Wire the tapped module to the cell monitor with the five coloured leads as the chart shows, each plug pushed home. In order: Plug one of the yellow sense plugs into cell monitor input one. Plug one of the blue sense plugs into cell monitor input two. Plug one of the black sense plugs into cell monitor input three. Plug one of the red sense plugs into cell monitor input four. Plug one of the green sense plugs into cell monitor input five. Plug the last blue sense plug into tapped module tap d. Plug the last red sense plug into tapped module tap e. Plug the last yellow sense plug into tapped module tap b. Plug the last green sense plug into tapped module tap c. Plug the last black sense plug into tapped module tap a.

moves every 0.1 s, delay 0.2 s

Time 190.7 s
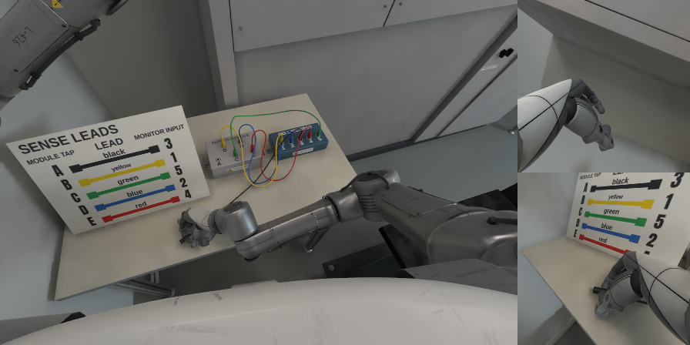C558 R444672300457582463435500576000t518539621i519561622m507547576r489543569e569619310 L418536387444570545492549413013t516470622i518429624m506453580r489456571e380562308 E493558

R500496499t501517494i503485493m500500497r500501497
R501492499t501511497i502490496m500500497r500501497
R502487500t501511496m500500497r500501497e500491510
R502479501502498499500t501511495m500500497r500501497
R503472501505496499500t501513494i500489494m500501498
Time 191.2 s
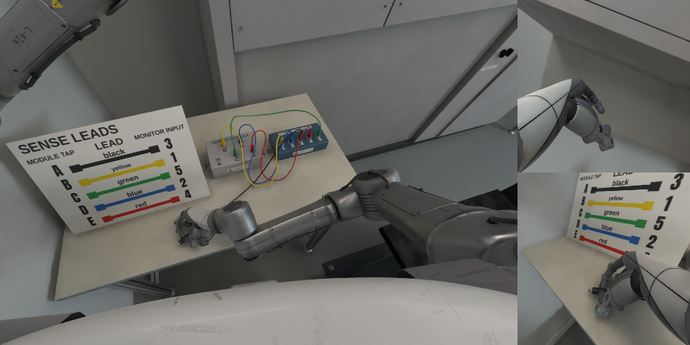C558 R444671299457582463435500576000t518539622i524560623m507547572r489544564e569618310 L418536387444570545492549413013t516470622i518429624m506453580r489456571e380562308 E493558

R505468503510494498500t502516493i502486492m500501498r500501499
R506464505514492496500t502513495i502489494m500501499r500502499e495468529
R508463507517491495500t502515494i503486493m500501499e494461533
R511464509519489495500t502518492i502484491e495458532
R514466511520488495500t503521490i502482489e498456529
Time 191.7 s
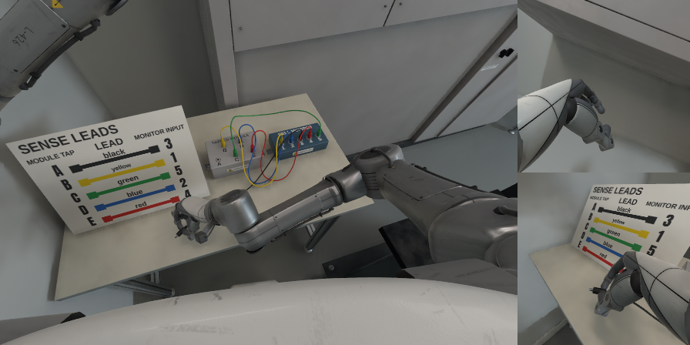C558 R446656302462588471428492569000t518539622i520561623m507548568r489546560e568607322 L418536387444570545492549413013t516470622i518429624m506453580r489456571e380562308 E493558

R516468514520488494500t503524488i500480487e501454526
R518470516520488494500t503526487i502478486e504453523
R519471517519488495500t504526487e507454519
R518475518519489495500t504526487e508456516
R516479521520489494500t504526487
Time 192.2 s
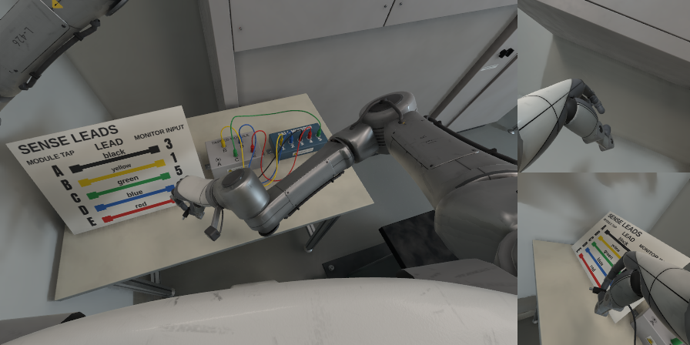C558 R453639309473596497416478549000t518539622i519560623m507549567r489547560e568584336 L418536387444570545492549413013t516470622i518429624m506453580r489456571e380562308 E493558

R513486525520488494500t504526487
R510492528519488495500t503521490i503482490
R507499532519489495500t502515493i502487493m500500499r500500499
R506503535520489495500t502513495i501490495e504480503
R505505535520489495500t502515493i502487493
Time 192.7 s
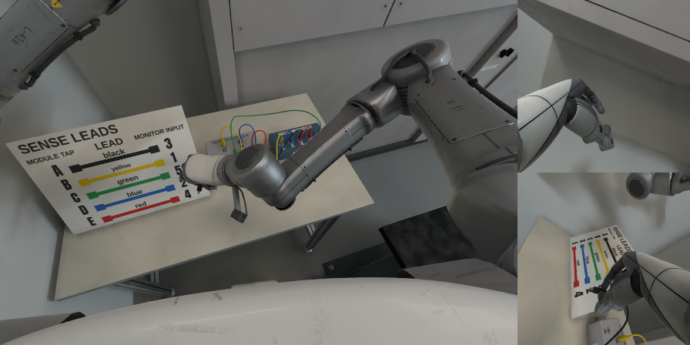C558 R462628325480593531405474516000t518540622i520561623m507549567r489547560e572564342 L418535387444570545492549413013t516470622i518429624m506453580r489456571e380562308 E493558

R505505535519489495500t502515494i502488494
R505506535519489495500t502513495i502490495m500500501r500500501
R505507534519489495500t502515493i502487493e503496500
R504511530519489495500t503518492i503484492
R502516526518490495500t503517492i503485492
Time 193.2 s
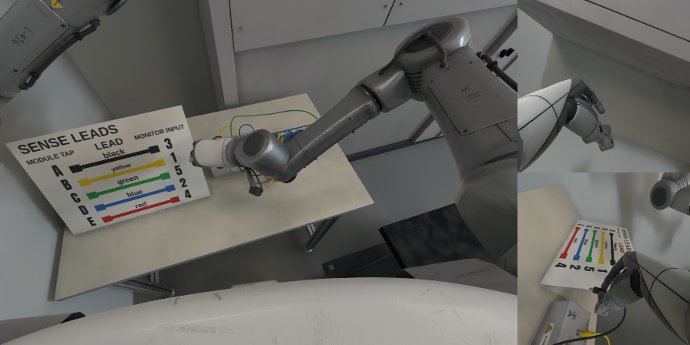C558 R464630346478577560402483487000t518539622i519561623m507549567r489547559e575557343 L418536387444570545492549413013t516470622i518429624m506453580r489456571e380562308 E493558

R501521519515491496500t502513495i502490495
R500523512512493497500t502511495i500491495
R500520506508496498500
R501515502504498499500e498514497
R500509499501499500500e499509498
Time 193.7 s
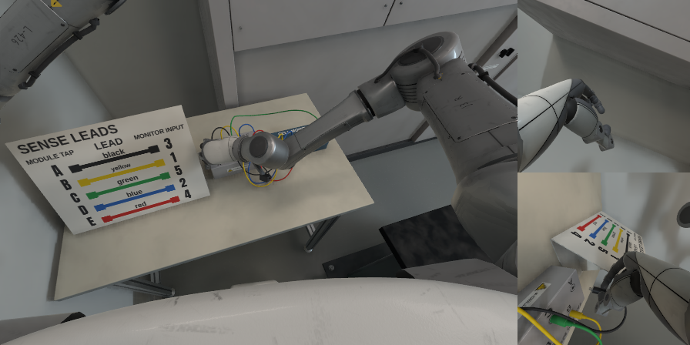C558 R464639360471558576406498466000t518540622i520561623m507549567r489547560e575564341 L418535387444570545492549413013t516470622i518429624m506453580r489456571e380561308 E493558

R500505499e499507498
hold
hold
hold
hold
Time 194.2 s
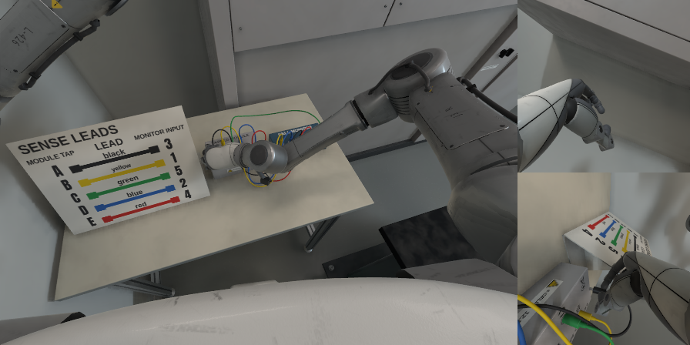C558 R464645361470555578407500464000t518540622i520561623m507549567r489547560e574568340 L418536387444570545492549413013t516470622i518429624m506453580r489456571e380562308 E493558

R501501499501500502500
R501504499501500504500
R502505499501500504500t502513495i501489495
R502506499501500503500t502511495i501491496
R501506499
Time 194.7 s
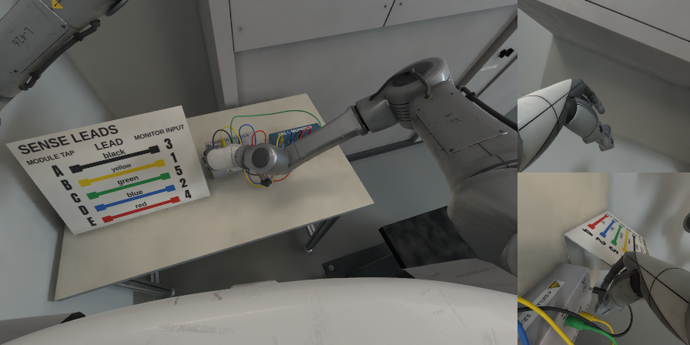C558 R464646361469554578407497465000t518540622i520561623m507549567r489547560e576572339 L418536387444570545492549413013t516470622i518429624m506453580r489456571e380562308 E493558

R500505498
R500505498
R501506498
R501506499t503514494i502488494
R500508500t503517493i503486493
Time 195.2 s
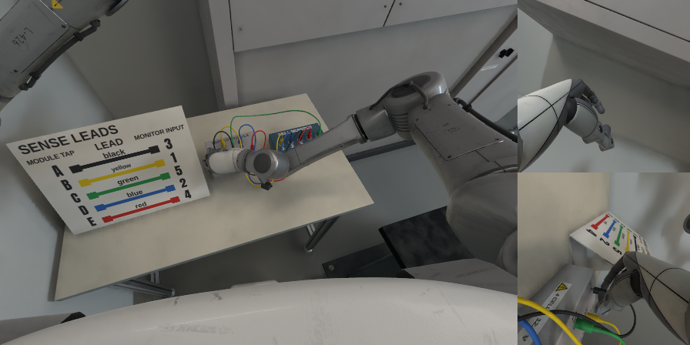C558 R464649361468552579407496465000t518539621i519561623m507549567r489547560e578577337 L418536387444570545492549413013t516470622i518429624m506453580r489456571e380562308 E493558

R500509500t503520491i503483491
R501509500t504522489i503481489
Rt504524488i502478487
Rt504526488i502477486
R500500500t504526487e498500501
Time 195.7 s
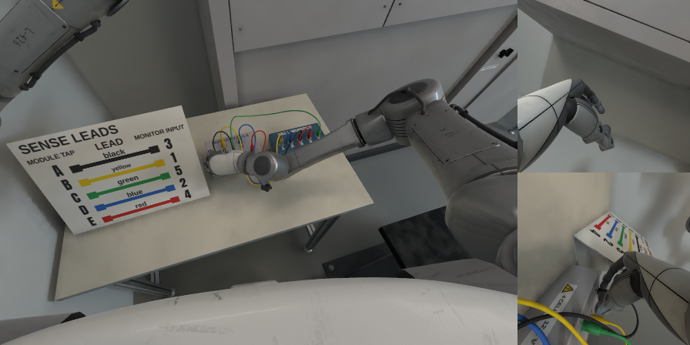C558 R464652361467552579407495464000t518539621i520561623m507549567r489547560e577580336 L418536387444570545492549413013t516470622i518429624m506453580r489456571e380562308 E493558

R500498500t504526487i505478486e499499501
Re499499501
hold
hold
hold
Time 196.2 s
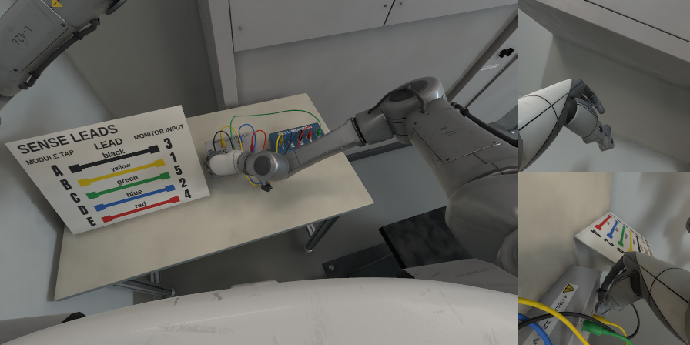C558 R464652361467553579407496464000t518540622i519561623m507549567r489547560e577579336 L418535387444570545492549413013t516470622i518429624m506453580r489456571e380561308 E493558

Rt503520491i503483490
Rt501507497i501494497
Rt500499500i499500500
Rt500499500i498501500
Rt500499500
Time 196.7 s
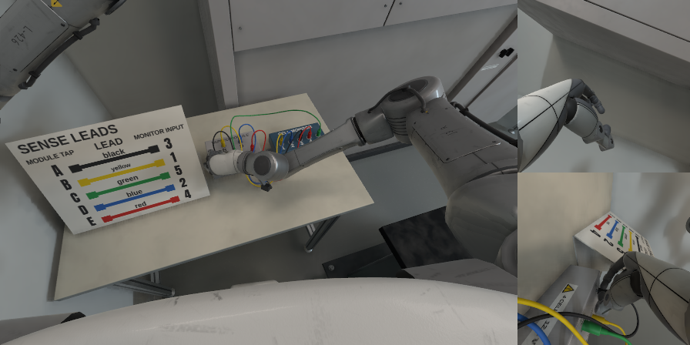C558 R464652361467553579407495464000t518539622i520561623m507549567r489547560e577579336 L418535387444570545492549413013t516470622i518429624m506453580r489456571e380561308 E493558

Rt500499500i500502500
Rt499497500i499503500
Rt499496500i499504500
Ri499503500
Rt500499500m500499503r500499503
R501498498m500499506r500499505
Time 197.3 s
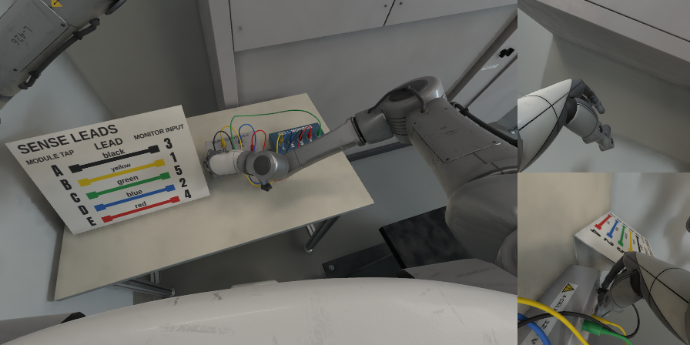C558 R464652361468552579407495465005t517536622i518565623m507549567r489547560e577579336 L418535387444570545492549413013t516470622i518429624m506453580r489456571e380561308 E493558

R500496498501499500500m500500506r500499506
R500493499501499499500m500500507r500499506
R500489500501499498500m500500506r500499505
R499486500501498498500m500499504r500498504
R499487500501498498500m500500502
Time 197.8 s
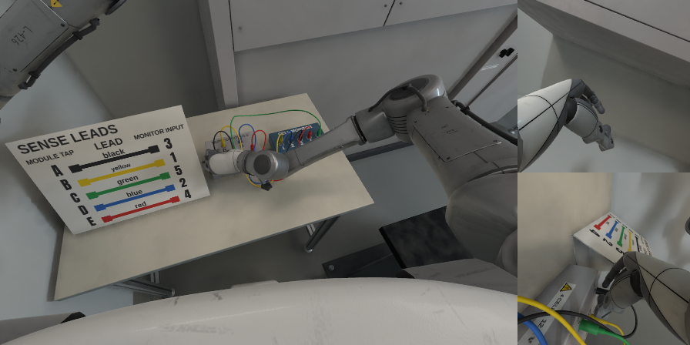C558 R464650361467552579407496464007t517534622i518567623m507548575r489545567e577578337 L418535387444570545492549413013t516470622i518429624m506453580r489456571e380561308 E493558

R500491499m500500502
R500495499500500499500
hold
hold
hold
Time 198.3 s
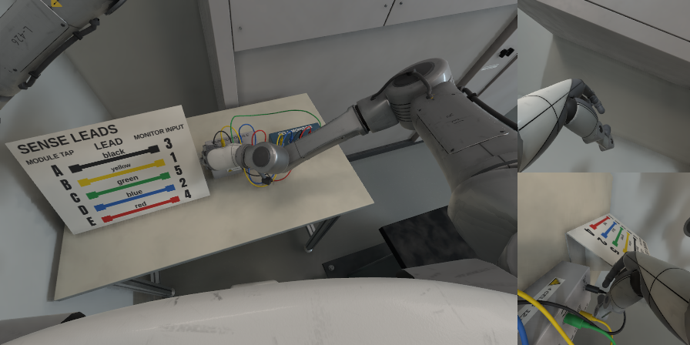C558 R464645361467552579408500462007t517534622i518567623m507547580r489543571e576572339 L418535387444570545492549413013t516470622i518429624m506453580r489456571e380561308 E493558

Rt500501500i500499500
Rt501504500i501496500
hold
Rt500504500i500496500
Rt501504500i500496500
Rt500504500i500496500
Rt501504500i501496500
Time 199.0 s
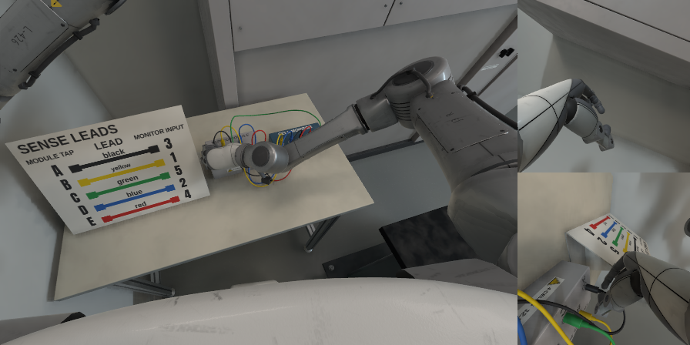C558 R464645361467552579408500462001t518538622i519563623m507547580r489543571e576571339 L418535387444570545492549413013t516470622i518429624m506453580r489456571e380561308 E493558

Rt500499500i501496500
Rt500504499i500496498
R501500499t501515494i502486492m500500497r500500498
R501502499t503525488i505478485r500500497e498501500
R501504499t503527486i505476483m500500496r500500497
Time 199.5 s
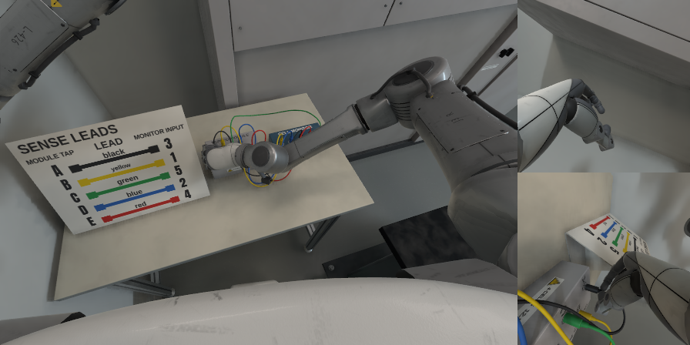C558 R464645361467552579408500462000t518541622i519559624m507547580r489543571e576571339 L418535387444570545492549413013t516470622i518429624m506453580r489456571e380561308 E493558

R500506499t503526486m500500497r500500497
R500508499t503526486i505477484m500500497r500500497
R500510499t503526486m500500497r500500497
Rt503526486m500500497r500501497
R501505499t503526486m500500497r500501497
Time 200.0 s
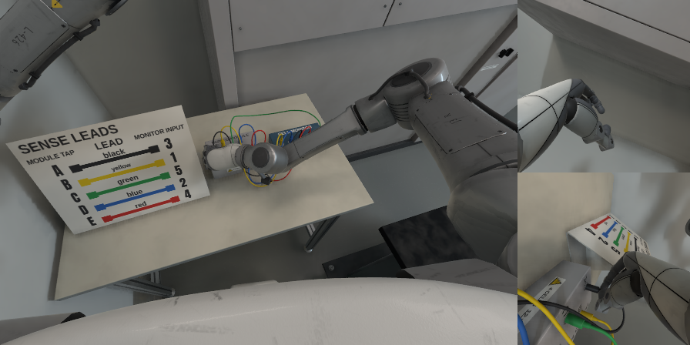C558 R464646362467552579408500462000t518543622i520558623m507547575r489543566e575572340 L418535387444570545492550413013t516470622i518429624m506453580r489456571e380562309 E493558

R501503499t503526486m500500497r500501497
R501502498t503526486m500500497r500501498
Rt503526486m500501497r500501498
Rt503526486r500502499
Rt503526486
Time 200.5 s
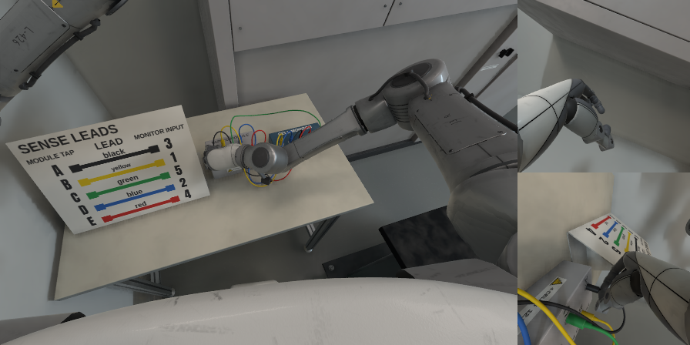C558 R464646362467552579408500462000t518543622i520557622m507547570r489545562e576572339 L418535387444570545492549413013t516470622i518429624m506453580r489456571e380562308 E493558

Rt503526486
Rt503526487
Rt501517492i503485490m499500502r500499502
Rt499501498i500501498m499500505r500499506
R500502499t498489501i498512501m500497508r500497508
Rt498486501i498514501m500499509r500498508
Rt498487501i498512502
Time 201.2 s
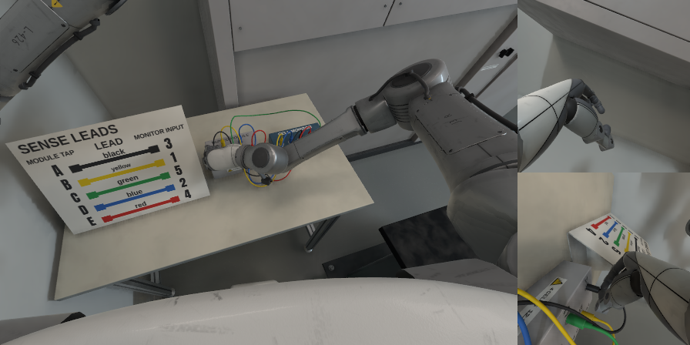C558 R464647362467552579408500462000t518542621i520560622m507548572r489545565e576572339 L418535387444570545492549413013t516470622i518429624m506453580r489456571e380562308 E493558

Rt499495500i499504500m500500502
Rm500500502
Rt500501500i500499500
hold
R501499499
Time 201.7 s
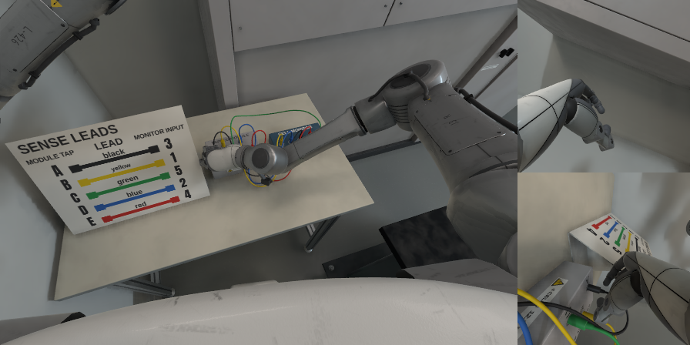C558 R464647362467552579408500462014t516529622i518572623m507547580r489544571e576573339 L418535387444570545492549413013t516470622i518429624m506453580r489456571e380561308 E493558

R501498497
R502496494
R504494491
R505491488
R507485484
R508479482e505481504
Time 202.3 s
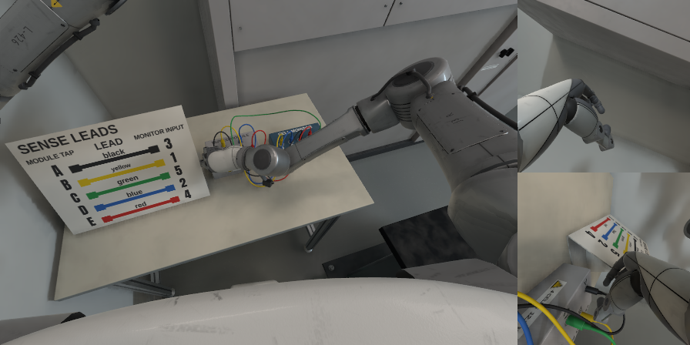C558 R465645359467552579408500462014t516529622i518572624m507547580r489544571e577572339 L418535387444570545492549413013t516470622i518429624m506453580r489456571e380562308 E493558

R508473481e503476505
R508468480e505475504
R507463482e506471504
R507460483e505466504
R507459484e506467502
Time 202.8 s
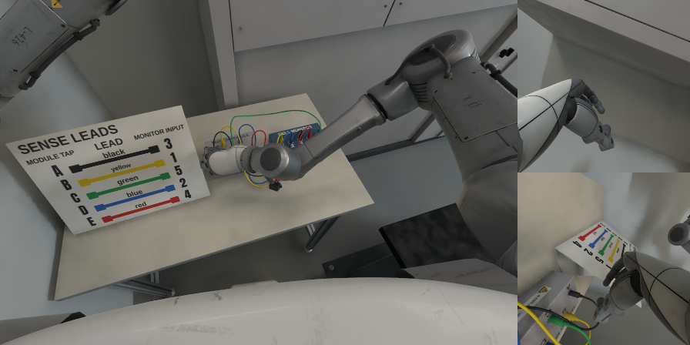C558 R469632349467552579408500462014t516529622i518572624m507547580r489544571e579561341 L418535387444570545492549413013t516470622i518429624m506453580r489456571e380562308 E493558

R506459484e504468501
R505463486e503469501
R505469488e504475499
R503477492e503482499
R502486495e500488499
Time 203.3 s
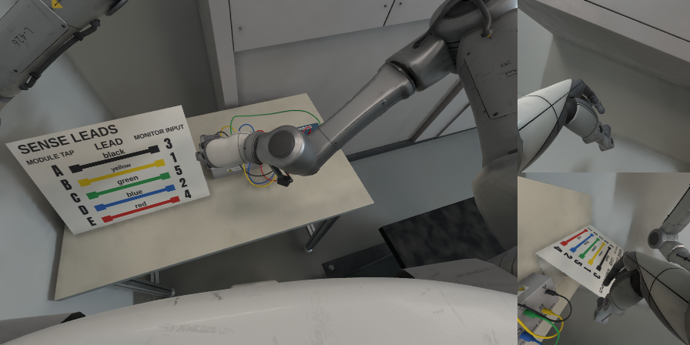C558 R472610342467552579408500462014t516529622i518572624m507547580r489544571e582543342 L418535387444570545492549413013t516470622i518429624m506453580r489456571e380562308 E493558

R501493497
hold
hold
hold
hold
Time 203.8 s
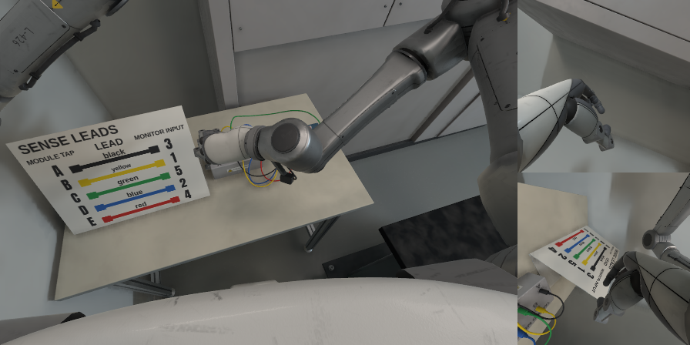C558 R473605340467552579408500462014t516529622i518572624m507547580r489544571e582537342 L418536387444570545492549413013t516470622i518429624m506453580r489456571e380562308 E493558

hold
hold
hold
hold
hold
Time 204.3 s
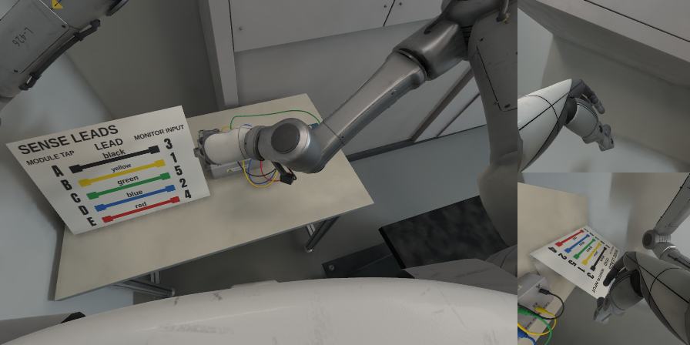C558 R473606340467552579408500462014t516529622i518572624m507547580r489544571e582537342 L418536387444570545492549413013t516470622i518429624m506453580r489456571e380562308 E493558

done
